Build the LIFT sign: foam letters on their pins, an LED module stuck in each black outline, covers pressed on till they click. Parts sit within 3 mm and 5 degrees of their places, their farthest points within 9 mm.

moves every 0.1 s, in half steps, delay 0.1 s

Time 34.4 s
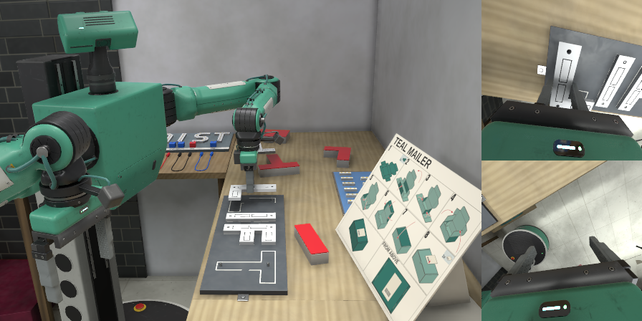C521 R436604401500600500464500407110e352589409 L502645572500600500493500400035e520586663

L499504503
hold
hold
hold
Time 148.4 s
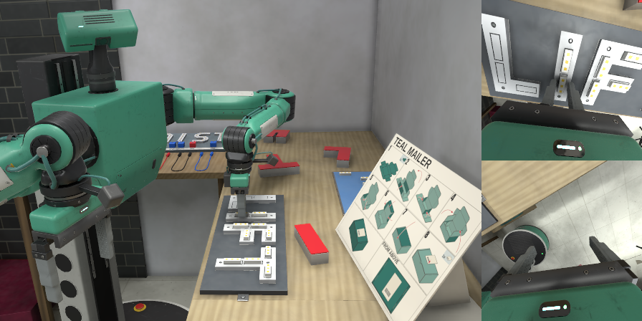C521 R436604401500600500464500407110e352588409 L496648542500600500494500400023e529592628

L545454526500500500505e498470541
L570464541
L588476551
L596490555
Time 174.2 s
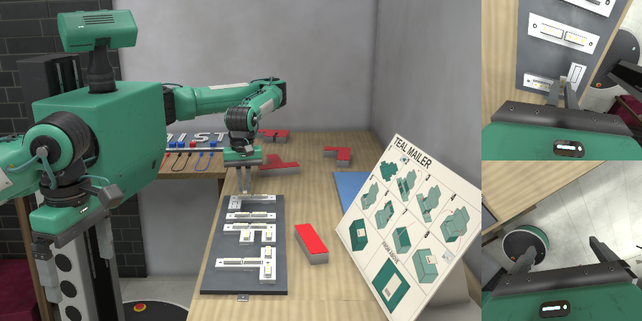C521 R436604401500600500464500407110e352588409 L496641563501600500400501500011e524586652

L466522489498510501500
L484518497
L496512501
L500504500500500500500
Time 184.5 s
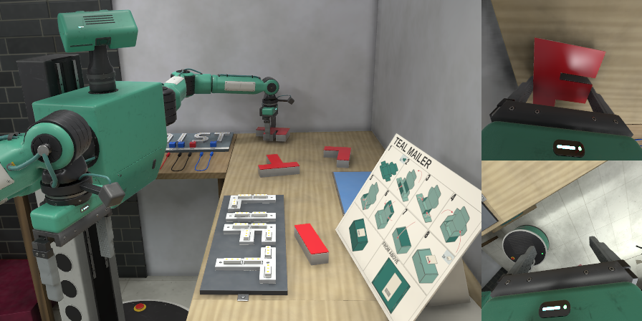C521 R436604401500600500464500407110e352588409 L527650739500600500472500404102e437586720

L495440451500498500500e490502501
L495458415500496500500e488500502
L494476394e489500500
L492486388500498500500e494500502
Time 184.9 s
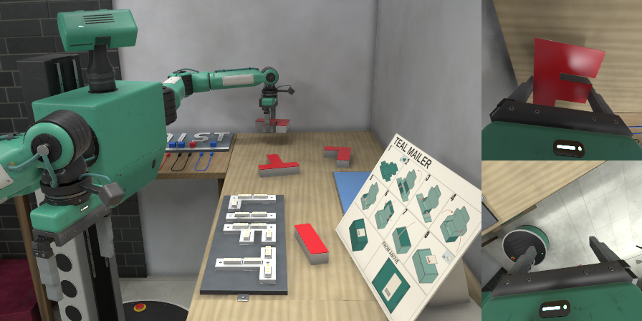C521 R436604401500600500464500407110e352588409 L527638729500600500474500404102e434587720

L492494388498498501500
L492498388498496501500
L491498386e515500501
L489498385498498501500e521504499
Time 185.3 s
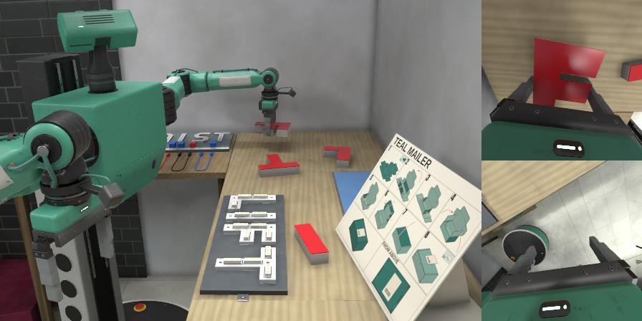C521 R436604401500600500464500407110e352588409 L526637705500600501476501403102e434586720

L489498385498498501500e528502501
L489500387497496499500e535500498
L489500387e543500495
L489498387500498500500e553500494
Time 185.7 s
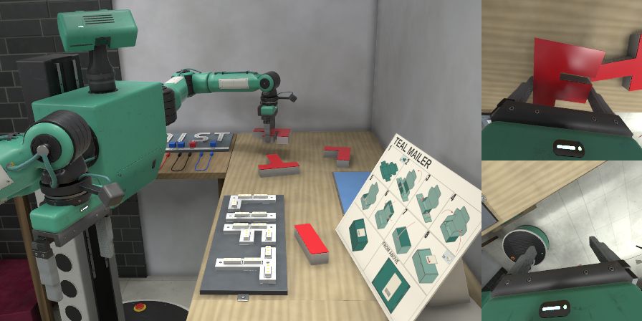C521 R436604401500600500464500407110e352588409 L524637681500600500478500402102e440587720

L487498388500498500500e562500490
L487498388498496501500
L487498388
L487498388498498501500
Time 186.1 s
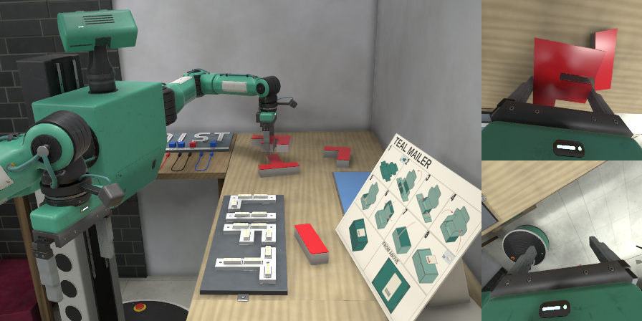C521 R436604401500600500464500407110e352588409 L521637657500600500480500402102e452587718

L486498388500498500500
L486498388499498498500
L484498389497496499500
L484498389e601498445
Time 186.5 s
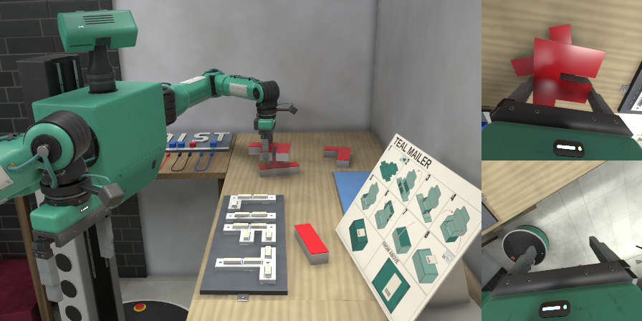C521 R436604401500600500464500407110e352588409 L519637632500600501482501402102e471586711

Re500498500 L484498389500498500500e604494435
L484498389500498500500e605496424
L484498389498496501500e599496416
L482498392e592496412
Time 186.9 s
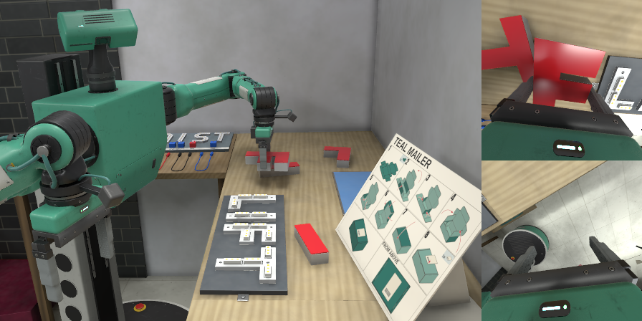C521 R436604401500600500464500407110e352588409 L516637608500600501484501401102e493586698

L482498392499498498500e589498404
L482498390499498498500e584500396
L480498390498498501500e574498386
L480498390498496501500e565496385
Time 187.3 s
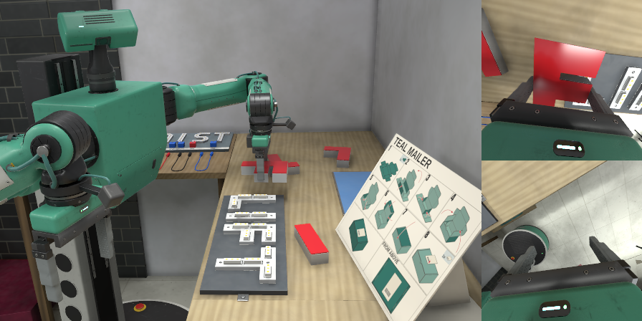C521 R436604401500600500464500407110e352588409 L512637584500600500486500401102e512585677

L478498391e556496384
L478496391
L479498393500498500500
L479498393498496501500
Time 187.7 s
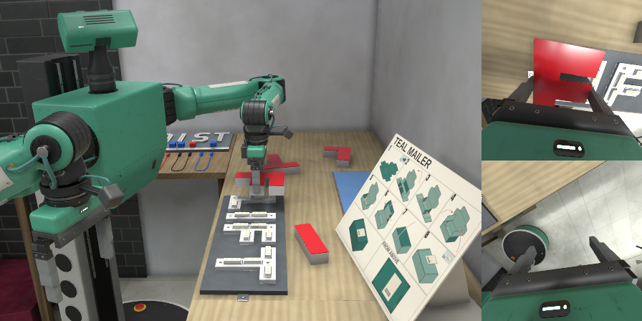C521 R436604401500600500464500407110e352589409 L508637560500600500488500401102e525584651

L479500393497496499500
L479500393e513498381
L477504395500498500500e505494383
L478510404498496501500
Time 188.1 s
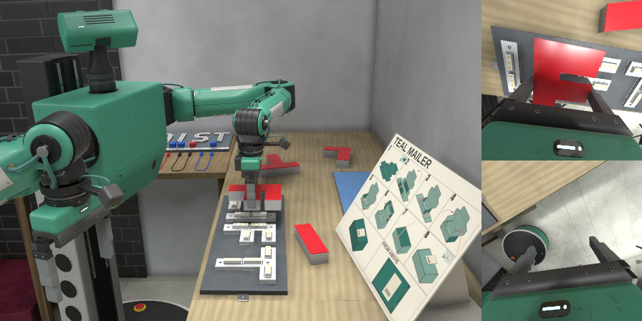C521 R436604401500600500464500407110e352588409 L503637537500600500491500400102e529584625

L482518421
L487518441
L490520467
L495518487
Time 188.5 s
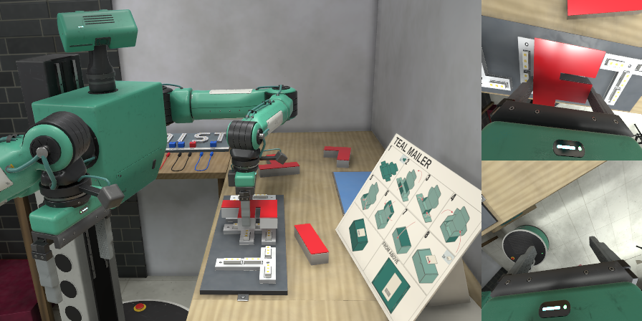C521 R436604401500600500464500407110e352588409 L500640519500600500492500400102e529586607

L499510498
hold
L499498503
hold
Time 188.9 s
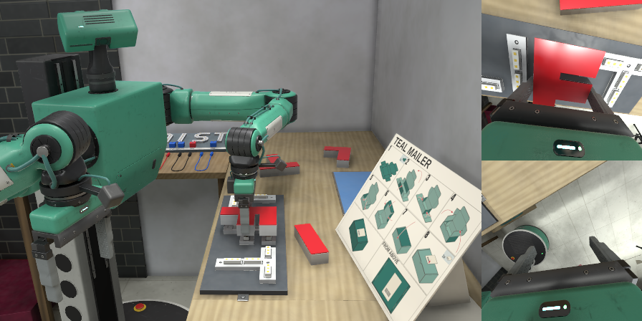C521 R436604401500600500464500407110e352588409 L499643516500600500492500400102e528588605

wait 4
L499498504
hold
L498498505
hold
L499498503
